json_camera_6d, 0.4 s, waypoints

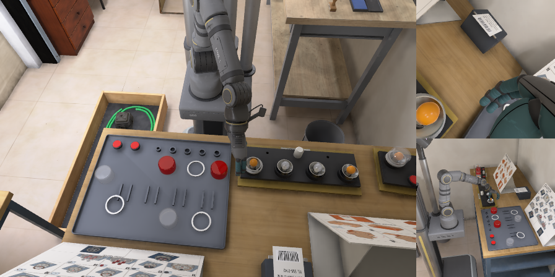R 95 72 854, 3 54 84, -1 84 -54, 56, tips 13 4 105, 20 72 105, 6 72 105. Base. Camera 1735, -3 -55 -83
{"arm": {"position": [0.095, 0.072, 0.854], "rotation": [1.000, -0.009, -0.025, -0.006, 0.843, -0.538], "gripper": 0.056, "thumb": [0.013, 0.004, 0.105], "index": [0.020, 0.072, 0.105], "middle": [0.006, 0.072, 0.105]}, "base": [0.000, 0.000, 0.000]}

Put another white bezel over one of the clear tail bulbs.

{"arm": {"position": [-0.028, 0.099, 0.836], "rotation": [0.997, 0.052, -0.064, -0.077, 0.861, -0.504], "gripper": 0.051, "thumb": [0.013, 0.007, 0.105], "index": [0.020, 0.069, 0.105], "middle": [0.006, 0.069, 0.105]}, "base": [0.000, 0.000, 0.000]}
